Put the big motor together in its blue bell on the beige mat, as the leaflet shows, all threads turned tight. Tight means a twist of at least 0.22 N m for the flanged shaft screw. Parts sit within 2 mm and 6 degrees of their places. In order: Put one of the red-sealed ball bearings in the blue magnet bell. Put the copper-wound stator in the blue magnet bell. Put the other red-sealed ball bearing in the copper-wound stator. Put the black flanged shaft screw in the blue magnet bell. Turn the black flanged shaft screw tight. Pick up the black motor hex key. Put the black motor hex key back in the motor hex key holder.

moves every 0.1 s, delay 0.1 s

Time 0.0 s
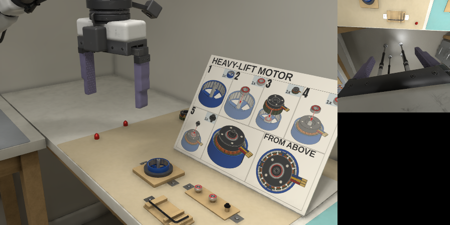C521 R481542392499600500580501440110e404517426

hold
B504501500
B515503500
B530505500
B544507500
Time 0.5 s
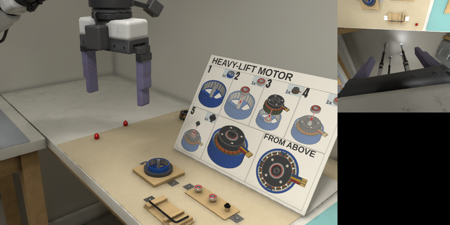C521 R482541395500600500580501440110e405517428

B554509500
B559511500
B560511501
B557510501
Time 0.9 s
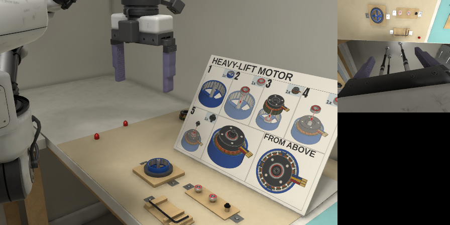C521 R493542416499600500580501440110e415517447

B549508500
B538507500
B524504500
hold
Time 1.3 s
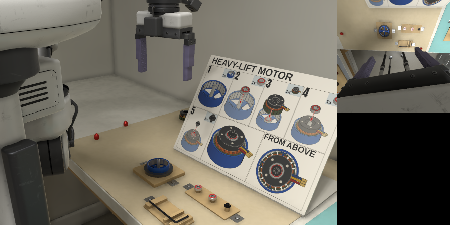C521 R502542434499600500580500440110e424517467

hold
hold
hold
hold
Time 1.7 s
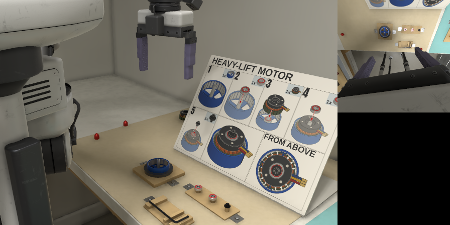C521 R502542434499600500580501440110e425517469

hold
hold
hold
R501502500500500500460
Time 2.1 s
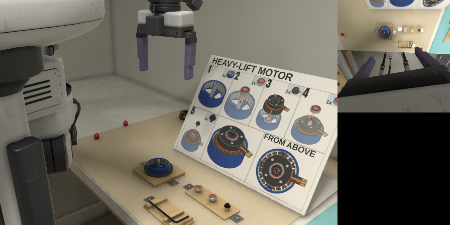C521 R502542434499600500580500440110e425517469

R504511498500499500460
R509523497500498500460
R515537495500497500500
R519547494500496500460e516516513
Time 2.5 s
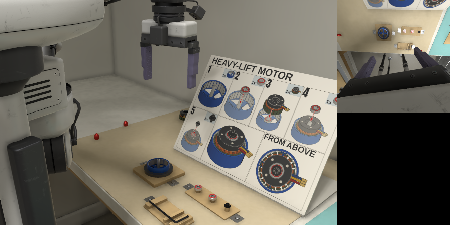C521 R505548434499600500581501442099e426518470

R521554493500496499468e522523517
R522557493500496499500e523521515
R521558492500496499500e525522513
R521558492500495499500e529531515
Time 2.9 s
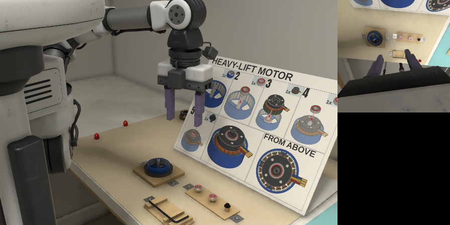C521 R513571431499600500584501446060e435525475

R520556493500496499500e528530513
R517551494500497500500
R512541496500497500500
R507530498
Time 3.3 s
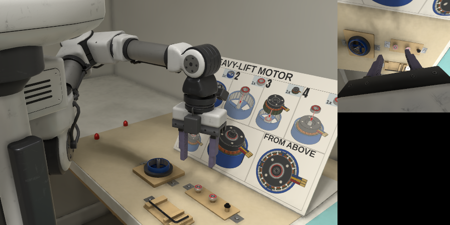C521 R521594428499600500587501451060e446536480

R503516499
hold
hold
hold
hold
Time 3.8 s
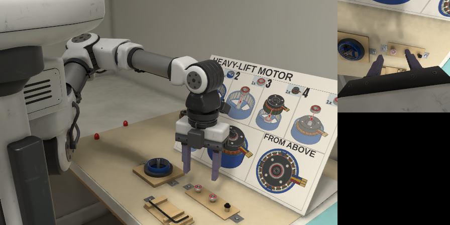C521 R522600427500600500588500452060e449539481

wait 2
R498513499500500500470
R497524498
R497523499
R499514500
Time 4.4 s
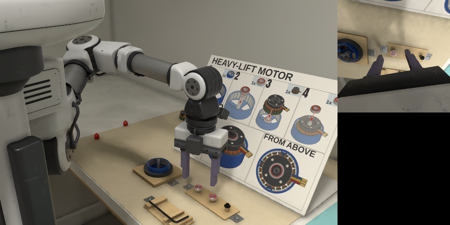C521 R521605427500600500588500452060e449541482

R500507500
hold
hold
hold
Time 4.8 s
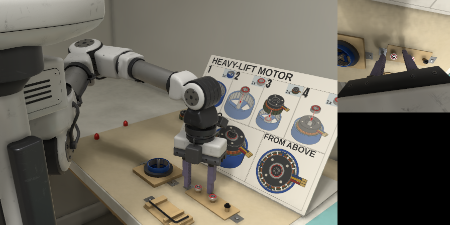C521 R521609427500600500588500452040e450543482

hold
hold
R500500500500500500470
hold
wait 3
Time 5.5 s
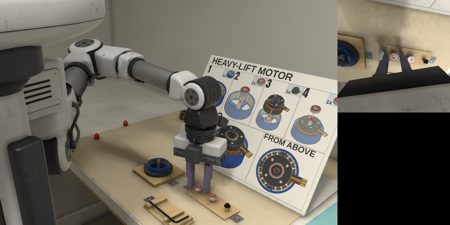C521 R521609427500600500588500452023e450543482

hold
R500497500
R500493500
R496489503
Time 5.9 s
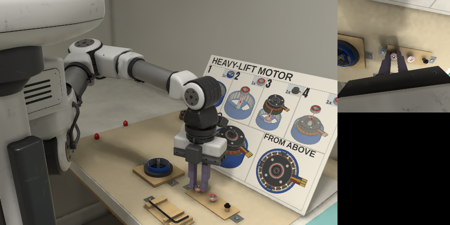C521 R521609427500600500588500452018e449542482

R490485509500499500500
R481484518500497500500
R470484528500496500500
R462488536500495500500
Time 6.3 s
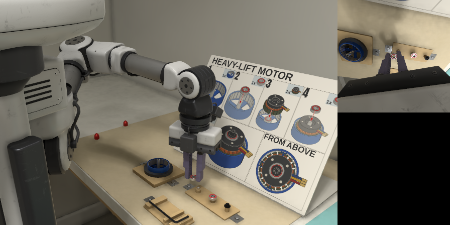C521 R517603431500600500589500454018e442541482

R459492538500495500500
R464497534500495500500
R472502526500496501500
R483504517
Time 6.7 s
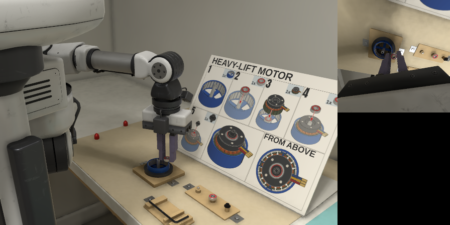C521 R501599445501600499592499460018e416544478

R493503507
hold
R500500500
hold
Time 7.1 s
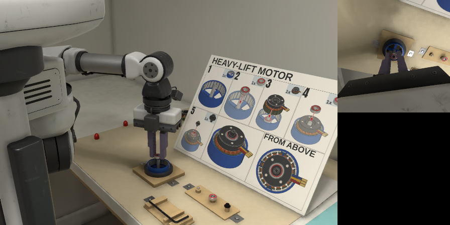C521 R497600450500600500592500462018e410545476

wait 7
R501502500
R501504499
R501504499
R500503499
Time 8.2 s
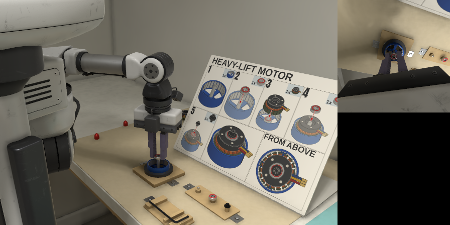C521 R497601450500600500592500462018e410546476

R500503500
R500503500
hold
hold
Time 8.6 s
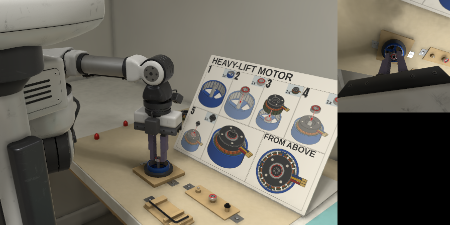C521 R497602449500600500592500462018e410546476

hold
R500504500
R500507500
R500509500
R500509500
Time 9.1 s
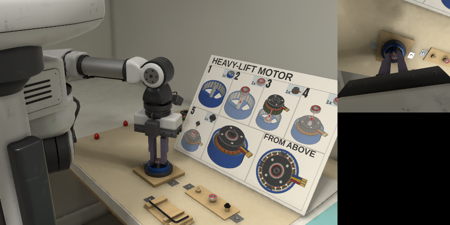C521 R497604449500600500592500462018e410547476

R500509500
R500508501
R500507500
R500504500
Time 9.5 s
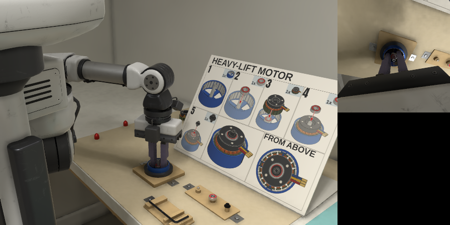C521 R497608450500600500592500462018e411549477

R500502500
hold
hold
R500501500500500500510
R500501500500500500505
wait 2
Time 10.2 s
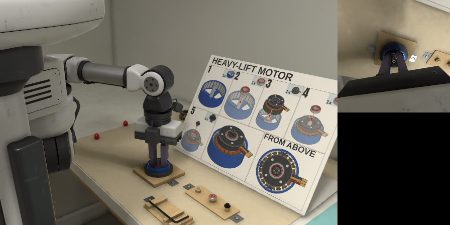C521 R497608449500600500592500462018e411549477

hold
hold
R500497500
R500492500
R500486500
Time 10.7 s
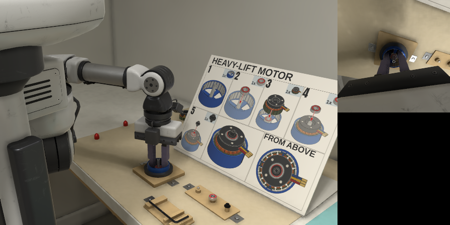C521 R497608449500600500592500462023e410549477

R500482500
R500483500
R500487500
R500492500
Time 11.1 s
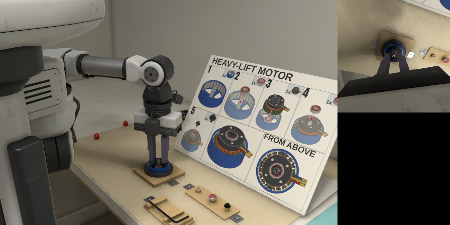C521 R497602449500600500592500462023e410546476

hold
hold
hold
R493497507500500500540
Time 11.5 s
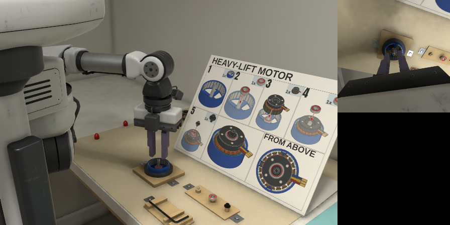C521 R497600449500600500592500462023e410545476

R487494517500499500540
R487493534500499500540
R492493549500498500540
R498495559500498500532
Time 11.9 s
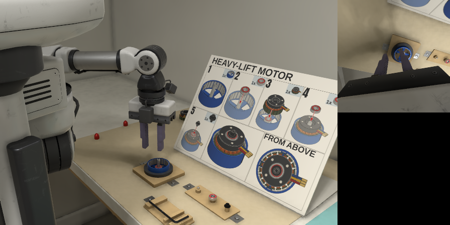C521 R493597460500600499593500463040e404546473

R504496563501498500500
R508498564501498500500
R511499565500498500500
R514500565500498500500
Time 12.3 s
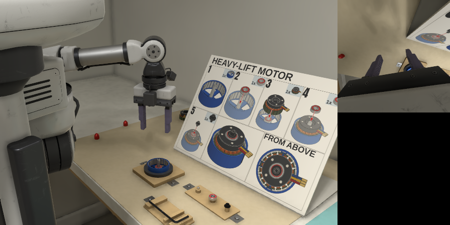C521 R495596486500600499594500466065e404549474

R516501564501498500500
R518501563501498500500
R520502562501498500500
R523503562501498500500
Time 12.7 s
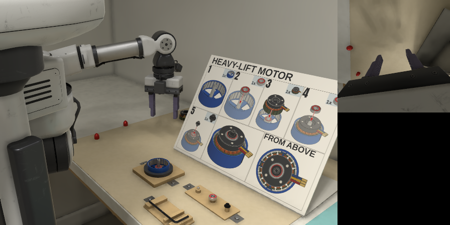C521 R501596513500600499595500468065e416550479

R525505560501498500500
R528506555501498500500
R531507548
R529508533502499500500
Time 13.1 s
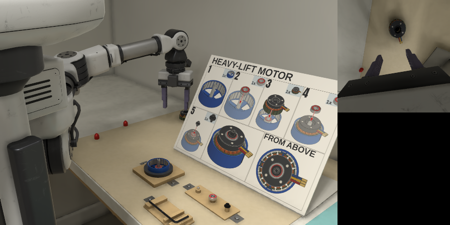C521 R512598537500600498596500471065e436551483

R525507518
R515504508
hold
hold
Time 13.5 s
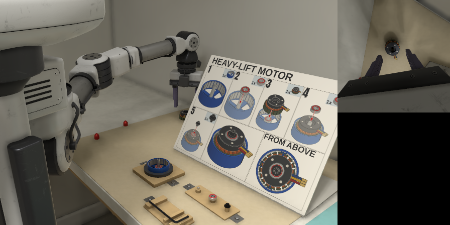C521 R520600544500600500596500472065e453552484

R501500500
hold
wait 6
R500504502499500500495
R500509505
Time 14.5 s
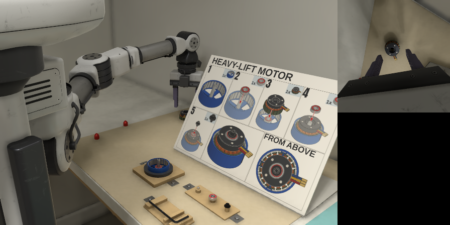C521 R520600544500600500596500472065e453552484

R500512505
R500511504
R500510502
R500509501
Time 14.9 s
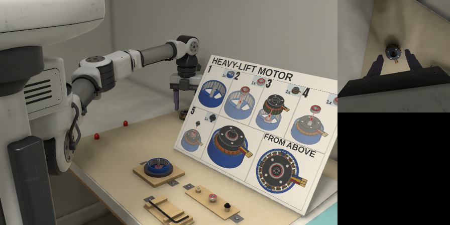C521 R520604546500600499596500472060e455554484

R500506500
hold
hold
hold
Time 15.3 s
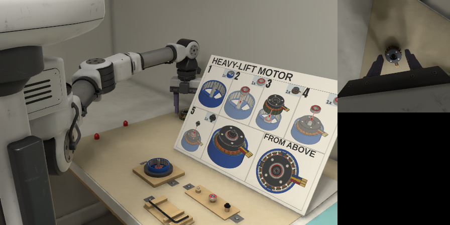C521 R520607546500600500596500472060e455556484

R500500500500500500460
R500500500500500500460
R500500500500500500460
hold
R500500500500500500460
R500500500500500500460
R500500500500500500490
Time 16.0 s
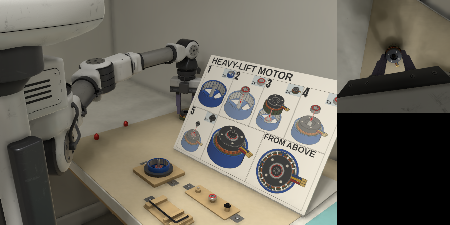C521 R520607546500600500596500472041e454556484

R500500500500500500490
R500498500500500500490
R500494500
R496490499501499500500
R490487496
R482483488500496500500
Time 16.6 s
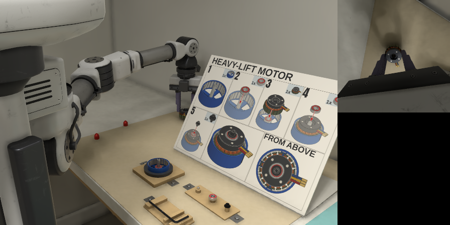C521 R519604545500600500596500473041e454555484

R476481475499493500500
R473483462500490500500
R474486452500487500500
R476488446499485500500
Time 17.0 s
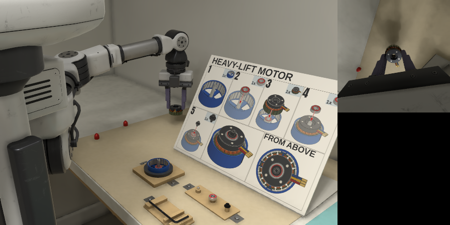C521 R509598534500600501599500483041e437551484

R478491443499485500500
R481494441499485500500
R483495440499484500500
R485496440499484500500
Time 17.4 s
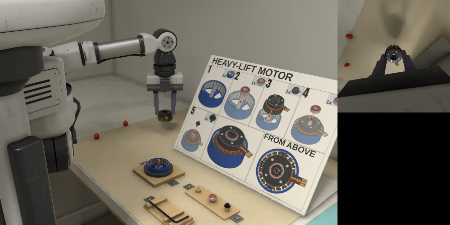C521 R500595510500600501600500505041e417547479

R486497440499485500500
R488498440499485500500
R490499439499484500500
R492500438499484500500
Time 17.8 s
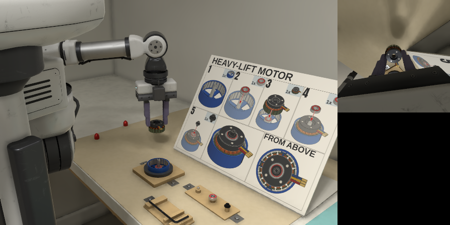C521 R494594485500600501596500527041e406544473

R494502438499484500500
R499502440499485500500
R505503444499486500500
R510506456499489500500
